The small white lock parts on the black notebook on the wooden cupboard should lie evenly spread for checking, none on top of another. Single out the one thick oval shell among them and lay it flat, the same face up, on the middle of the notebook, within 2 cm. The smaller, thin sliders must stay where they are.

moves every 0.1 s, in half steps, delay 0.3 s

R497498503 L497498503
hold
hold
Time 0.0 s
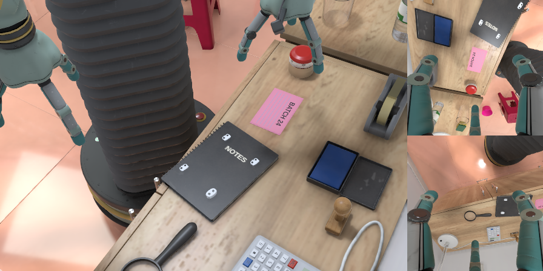C551 R429637379500600500598500522142t500418647i571541647m429541647e369584415 L528653426500600500402500478142t500582647i571459647m429459647e567606484

L498496501
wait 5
L496498501t500499500i499501500m501501500
L488500492500506500500t500495500i496503500m504503500
L478504479500512500500t500491500i492504500m508504500
L463510458500524500500t500494502i495503502m505503502
L449516441499532498500t500487503i483510504m517510504
L436524426499540498500t500497499i495503499m505503499
L430530418499544498500t500494498i495503498m505503498
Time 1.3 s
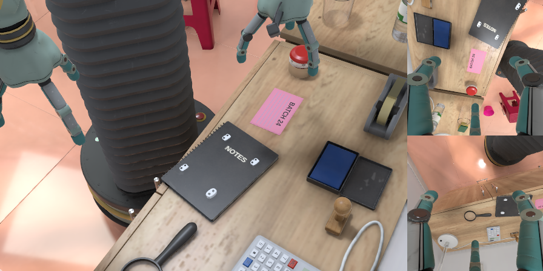C551 R430637379500600500598500522142t500418647i571541647m429541647e369584415 L527653424500600500402500482134t500575647i565463647m435463647e566606482

L427536415500548500500t500496498i497501497m503501497
L427542415498548501500t500493499i493504499m507504499
L430548418498548501500t500492500i491505500m509505500
L434554420497548500500t500491500i490506500m510506500
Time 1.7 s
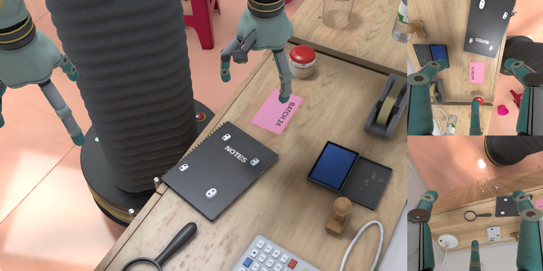C551 R429637379500600500598500522142t500418647i571541647m429541647e369584415 L516658411500600500400500506115t500567647i556468647m444468647e558606470

L436562423499548498500t500492500i491506500m509506500
L437568427497550500500t500493500i494504500m506504500
L442578433498548501500t500494500i494504499m506504499
L448582440498548501500t500493500i493504496m507504496
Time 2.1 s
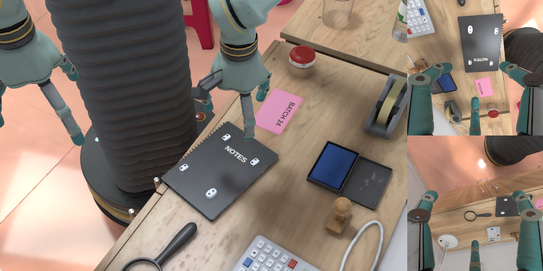C551 R429637379500600500598500522142t500418647i571541647m429541647e369584415 L504667396500600501406500535092t500557647i546473647m454473647e546609456

L456584450497544500500t500492499i490506490m510506490
L465578461497540500500t500488493i489506487m511506487
L477568475497532500500t500488490i491505490m509505490
L487554485497526500500t500488488i496502495m504502495e462546485
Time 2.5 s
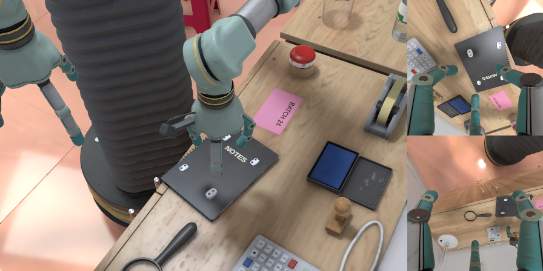C551 R429637379500600500598500522142t500418647i571541647m429541647e369584415 L495681384500600501420499560073t500548647i537479644m463479644e532615446

L492538494497518500500t500489494i496502498m504502498e474536490
L496524498500512500500t500490498i487507493m513507493
L497512500t500504502i499500500m501500500
L498504501t500503498
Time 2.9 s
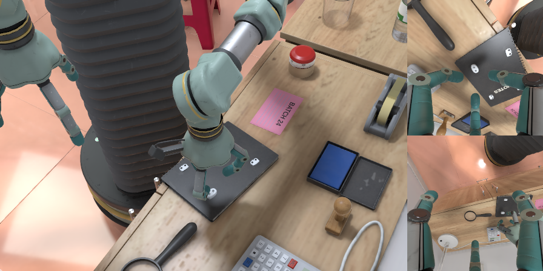C551 R429637379500600500598500522142t500418647i571541647m429541647e369584415 L491693379500600500433500575047t500533635i527485633m473485633e523622442

Lt500502498
Lt500498497
Lt500499499
hold
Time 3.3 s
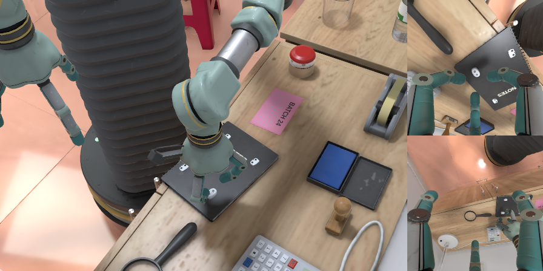C551 R429637379500600500598500522142t500418647i571541647m429541647e368584415 L490695378500600500436500577042t500531634i524486632m476486632e521625441

hold
hold
hold
L501496504
L499494506
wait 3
L501504504t500497500i498501500m502501500
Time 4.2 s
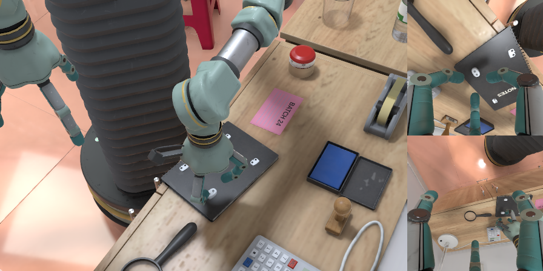C551 R429637379500600500598500522142t500418647i571541647m429541647e369584415 L490695378500600500436500577043t500530633i525485632m475485632e522625441

L503512503t500497499i498502499m502502499
L503524503t500496500i498502500m502502500
L503532503t500499499i498501499m502501499
L503538503t500497499i496502498m504502498
L501538504t500496501i496502501m504502501
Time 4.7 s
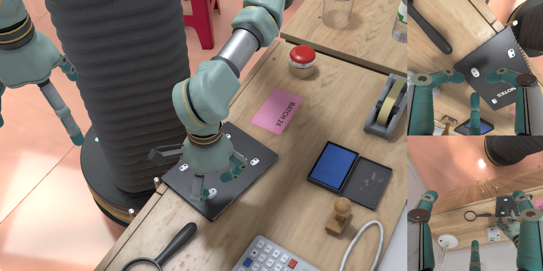C551 R429637379500600500598500522142t500418647i571541647m429541647e369584415 L490696379500600500436500577040t500528632i524486632m476486632e522626441

L500532503t500497501
L500526503t500501501i500500501m500500501
L500520503t500498499i497502498m503502498
L500512503t500500499i499501499m501501499
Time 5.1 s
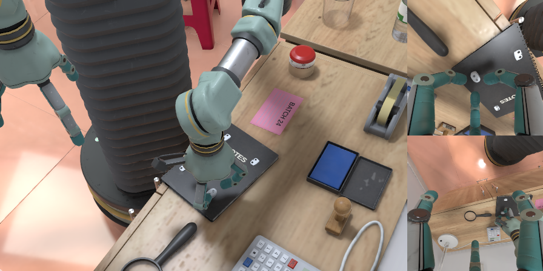C551 R429637379500600500598500522142t500418647i571541647m429541647e369584415 L491702379500600500436500577032t500524632i521488631m479488631e521629442

Lt500498499i496502499m504502499
L500500503t500501501i501499501m499499501
Lt500498500i498501500m502501500
Lt500498501i498501501m502501501
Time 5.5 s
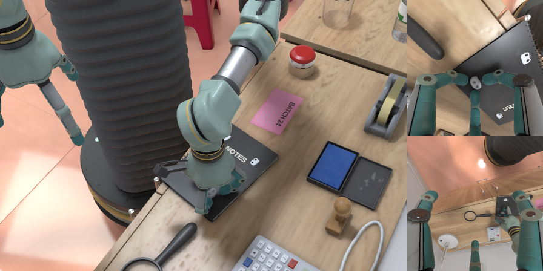C551 R429637379500600500598500522142t500418647i571541647m429541647e369584415 L491707379500600500436500577028t500523632i519489631m481489631e519632442

Lt500495500i497502501m503502501
Li497502501m503502501
Lt500496500i496502500m504502500
Lt500496500i495503500m505503500
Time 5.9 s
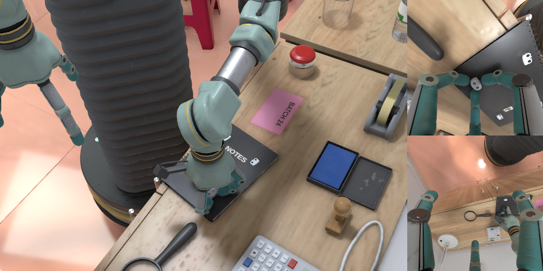C551 R429637379500600500598500522142t500418647i571541647m429541647e369584415 L491707378500600500436500577023t500521632i517490632m483490632e519632442

Lt500501500i499500500m501500500
Lt500499498i497502497m503502497
Lt500497497i496503496m504503496
hold
hold
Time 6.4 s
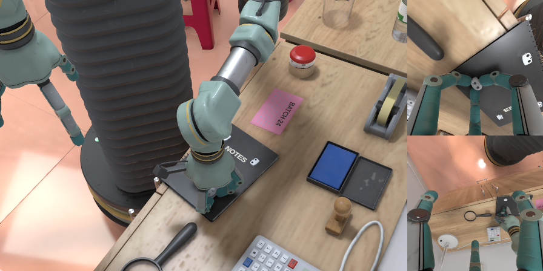C551 R429637379500600500598500522142t500418647i571541647m429541647e369584415 L491707378500600500436500577017t500517633i514492634m486492634e519632442

Li497503499
Lm503503499
hold
L500494503
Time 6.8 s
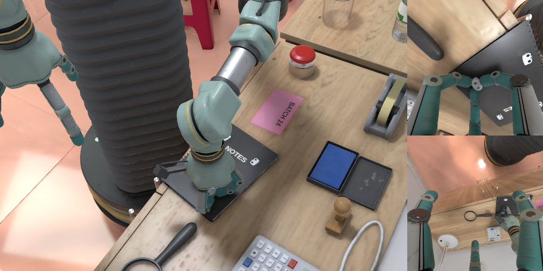C551 R429637379500600500598500522142t500418647i571541647m429541647e369584415 L491707378500600500436500577015t500518632i512492632m488492632e519632442

L500492503
L500486503
L501482504
L501480507
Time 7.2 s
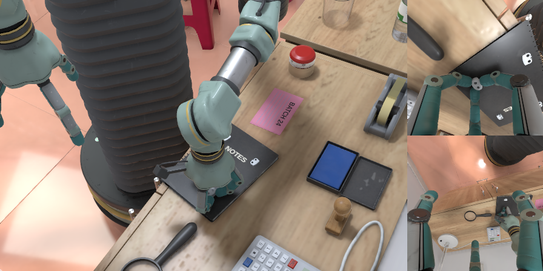C551 R429637379500600500598500522142t500418647i571541647m429541647e369584415 L491707378500600500436500577015t500518632i512493632m488493632e519632442

L503480513
L506482526
L510484541
L513488554
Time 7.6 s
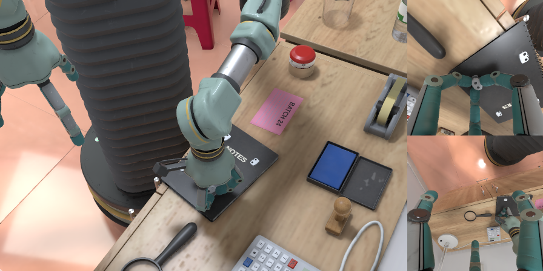C551 R429637379500600500598500522142t500418647i571541647m429541647e369584415 L491705379500600500436500577015t500518632i512493632m488493632e520631442

L514492558500502500500
L516500560i498504498m502504498
L514506558
L512512552
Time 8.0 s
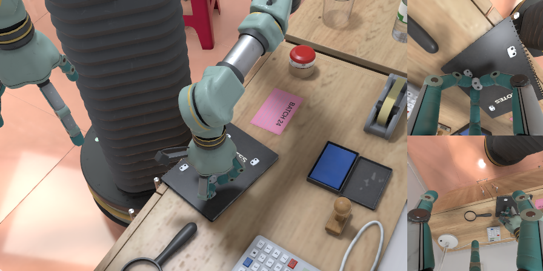C551 R429637379500600500598500522142t500418647i571541647m429541647e368584415 L492703384500600500436500577015t500518632i512493632m488493632e527629445

L508514538
L505514525
L502512512
L501510504
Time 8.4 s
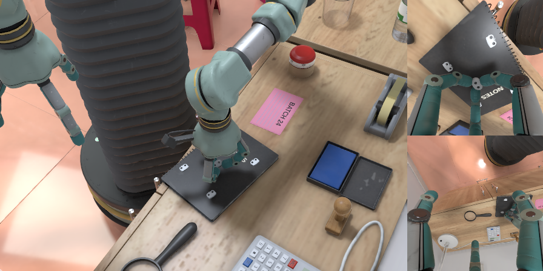C551 R429637379500600500598500522142t500418647i571541647m429541647e369584415 L495704394500600500437500577015t500518632i513493632m487493632e536630450

L498508501
hold
hold
hold
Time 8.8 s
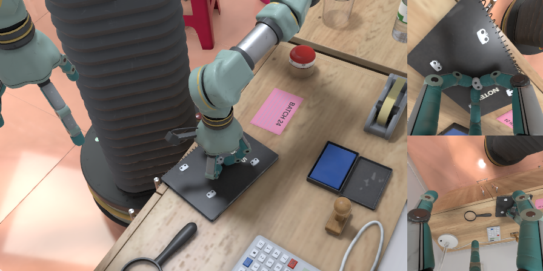C551 R429637379500600500598500522142t500418647i571541647m429541647e369584415 L496706396500600500437500577015t500518632i513493632m487494632e537631451

Lt500497499i499502499m502502499
Lt500499500i499501500m501501500
Lt500501500i501500500m499500500
Lt500502500i502499500m498499500
Lt500503499i503498499m497498499
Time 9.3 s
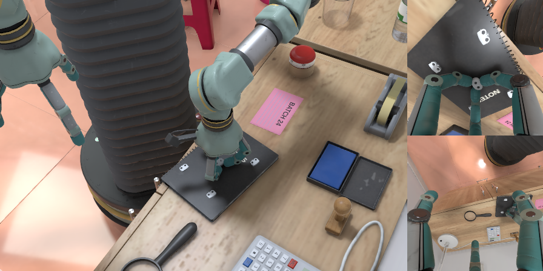C551 R429637379500600500598500522142t500418647i571541647m429541647e369584415 L495707396500600500437500577015t500518632i513493632m487493632e537632451

Lt500504499i504498499m496498499
Lt500503500i504497500m495497500
Lt500500501
hold
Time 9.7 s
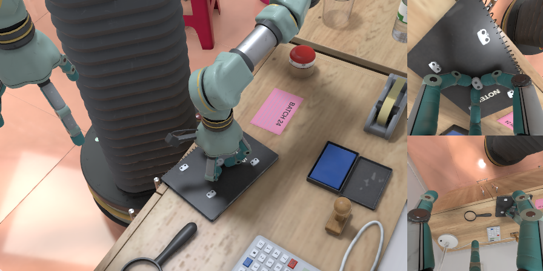C551 R429637379500600500598500522142t500418647i571541647m429541647e369584415 L495707396500600500437500577019t500520633i515492633m485492633e537632451

L500494503t500499500
L500488503t500502500i502498500m498498500
L500476503
L500464503t500503500i504498500m497498500
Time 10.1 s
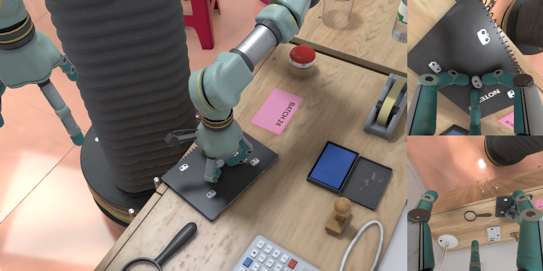C551 R429637379500600500598500522142t500418647i571541647m429541647e369584415 L495707396500600500437500577027t500522633i518490632m481490633e537632451

L500450503t500503500i504498500m497498500e504480499
L500438503t500503500
L500428503t500505500i504498500m496498500
L500426503m497498500
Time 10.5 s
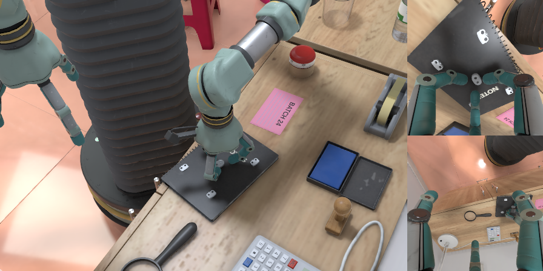C551 R429637379500600500598500522142t500418647i571541647m429541647e369584415 L496704396500600500437500577032t500524633i520488632m479488633e538630451

L498430501
L498440501
L498452501
L500466503
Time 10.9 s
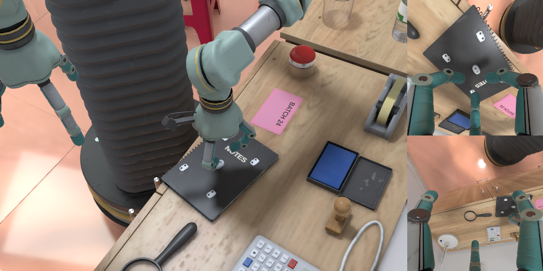C551 R429637379500600500598500522142t500418647i571541647m429541647e369584415 L496693397500600500437500577042t500529633i525486633m475486633e539624451

L500478503
L500486503
hold
hold
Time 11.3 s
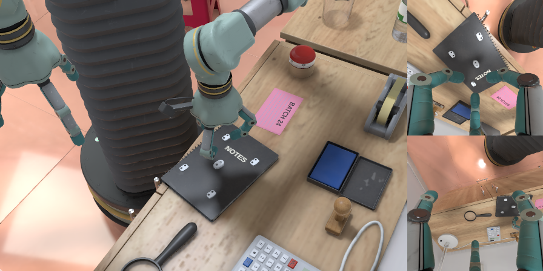C551 R429637379500600500598500522142t500418647i571541647m429541647e369584415 L495684396500600500437500577044t500530633i526485633m474485633e540618451

hold
hold
hold
hold
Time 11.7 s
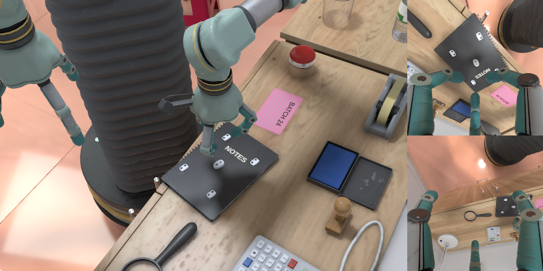C551 R429637379500600500598500522142t500418647i571541647m429541647e369584415 L496683396500600500437500577044t500530633i526485633m474485633e540617451

hold
hold
hold
hold
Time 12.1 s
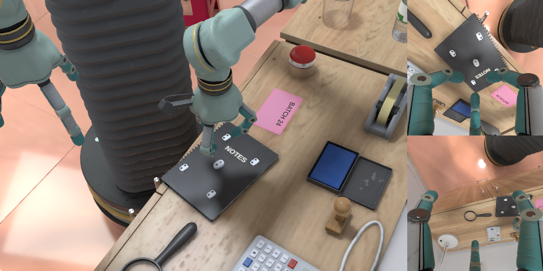C551 R429637379500600500598500522142t500418647i571541647m429541647e369584415 L496683396500600500437500577044t500530633i526485633m474485633e540617451

hold
hold
hold
hold
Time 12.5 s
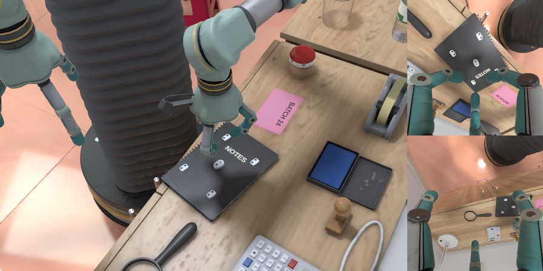C551 R429637379500600500598500522142t500418647i571541647m429541647e369584415 L496683396500600500437500577044t500530633i526485633m474485633e540617451

done
